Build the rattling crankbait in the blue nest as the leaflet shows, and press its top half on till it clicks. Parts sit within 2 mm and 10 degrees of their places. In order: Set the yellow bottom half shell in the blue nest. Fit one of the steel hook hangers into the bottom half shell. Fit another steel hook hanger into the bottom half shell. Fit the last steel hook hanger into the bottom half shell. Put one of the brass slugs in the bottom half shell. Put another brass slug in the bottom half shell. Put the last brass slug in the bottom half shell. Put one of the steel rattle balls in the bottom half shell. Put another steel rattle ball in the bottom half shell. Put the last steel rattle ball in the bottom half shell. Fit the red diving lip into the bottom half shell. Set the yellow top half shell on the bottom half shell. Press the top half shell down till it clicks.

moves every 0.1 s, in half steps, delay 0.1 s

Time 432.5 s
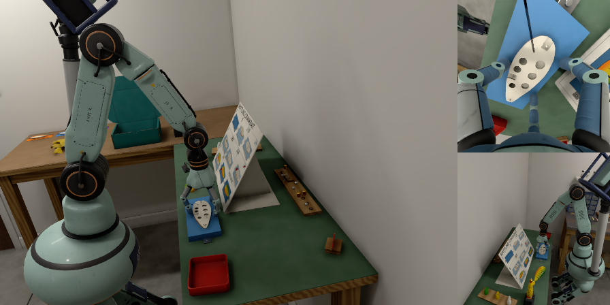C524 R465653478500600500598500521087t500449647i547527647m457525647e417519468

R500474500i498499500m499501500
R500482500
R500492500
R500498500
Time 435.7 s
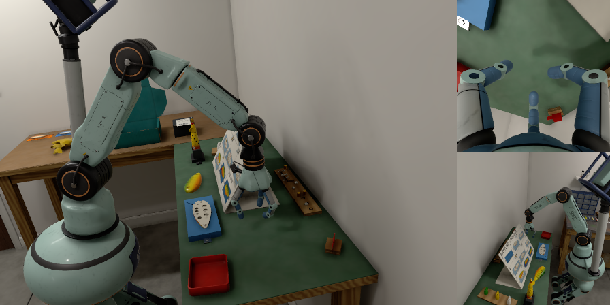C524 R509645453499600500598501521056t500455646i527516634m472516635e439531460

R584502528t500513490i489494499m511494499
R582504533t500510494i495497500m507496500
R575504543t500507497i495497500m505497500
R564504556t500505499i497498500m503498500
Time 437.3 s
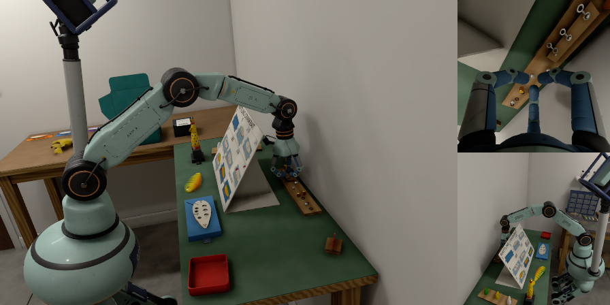C524 R538647513505600500597495525016t500484632i514508632m487508633e458555485

R488504587501496494500
R488508585501496494500
R491512568
R493518543501498498500
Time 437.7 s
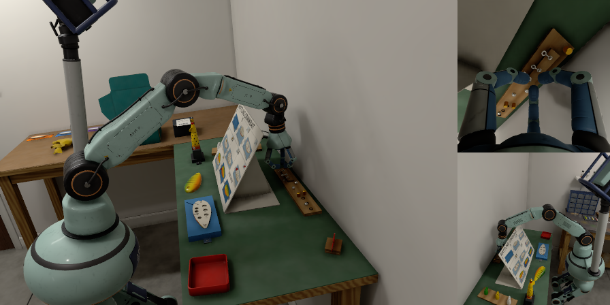C524 R535648532510600501595490529016t500484632i514508632m486508633e456557494

R496518522
hold
hold
hold
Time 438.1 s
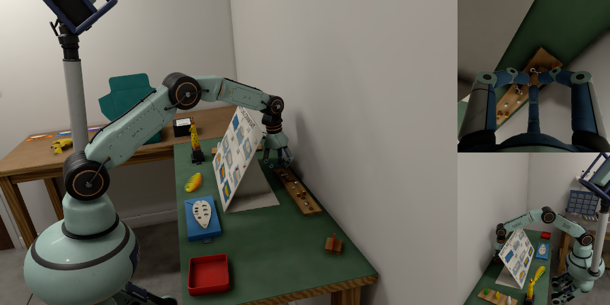C524 R534651539510599501595490529016t500484632i514508632m486508633e456560498

hold
hold
R499510502501500503500
R499520502499500506500
R499526502498498508500
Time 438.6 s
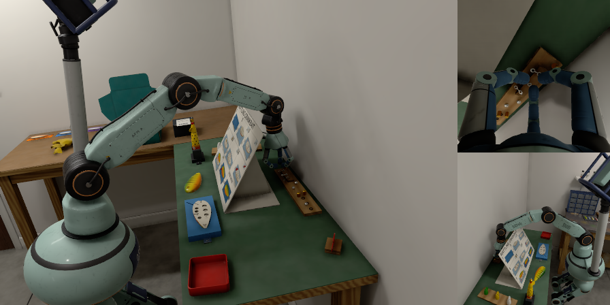C524 R534652539510600502595490529016t500484632i514508632m486508633e457561498

R501526503499498506500
R500522500
R500514500
hold
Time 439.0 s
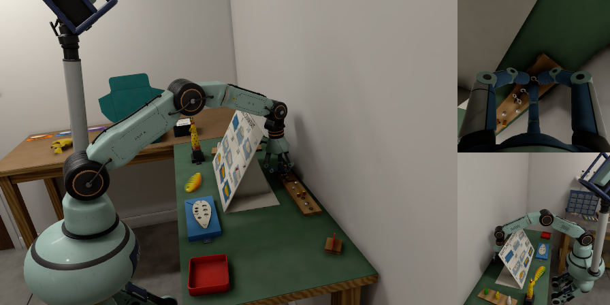C524 R534657539505600501595495530016t500484632i514508632m486508633e459566499

R500502500
hold
hold
Rt500505500i496498500m504498500
hold
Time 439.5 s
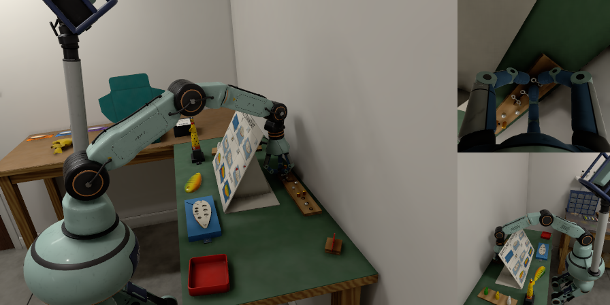C524 R534658539505600501595495530016t500484632i514508632m486508632e459566499

Rt500505500i496498500m504498500
Rt500504500i496498500m504498500
Rt500504500i496498500m504498500
Rt500504500i496498500m504498500
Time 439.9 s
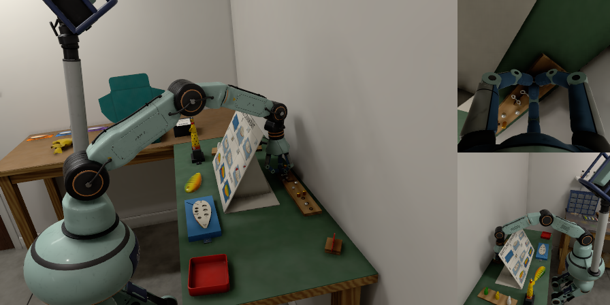C524 R534658539505600501595495530004t500490632i510505632m491505632e459566499

Rt500500499i499500500m500499500
Rt500502498i497499498m503498498
Rt500503497i495498496m505497496
hold
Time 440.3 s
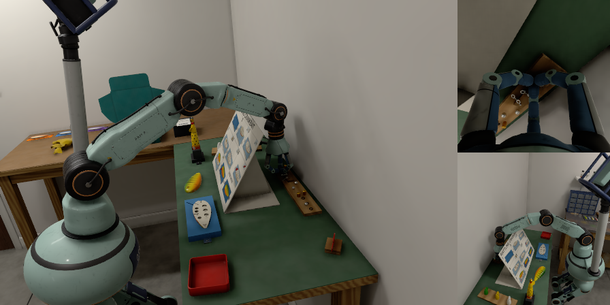C524 R534658539505600501595495530003t500491633i509505633m492505633e459566499

hold
hold
R500498500
R500492500
R500486500
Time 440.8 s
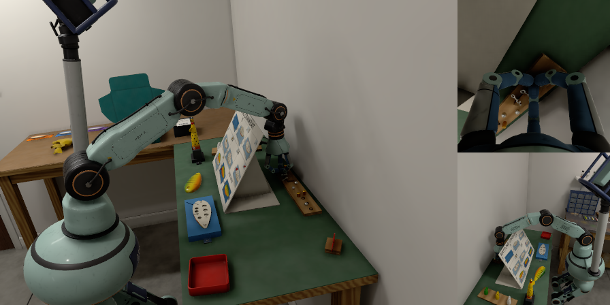C524 R534657539505600501595495530003t500491633i509505633m492505633e459566499

R501482498
R501472487500496500500
R504464473499488502500
R505468441500476504500
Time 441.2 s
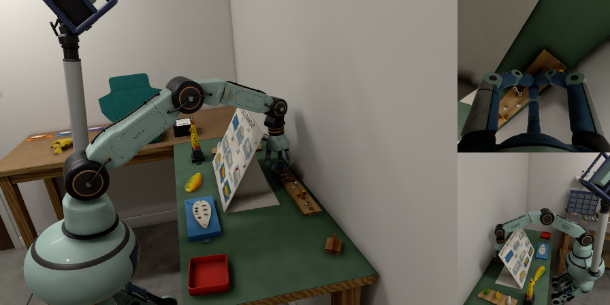C524 R534652537505600501594495533003t500491633i509505633m492505633e458563498

R510478412501466507500
R512488398501462507500
R512494393501458507500
R508500391502456505500
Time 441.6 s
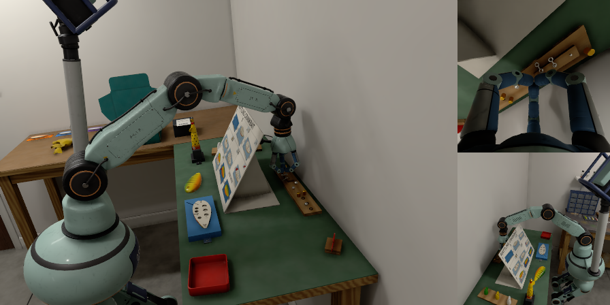C524 R536648518500600503583499556003t500491633i509505633m492505633e459558489

R505502394503454503500
R495506396503450503500
R481508399504448502500
R462506405504450500500
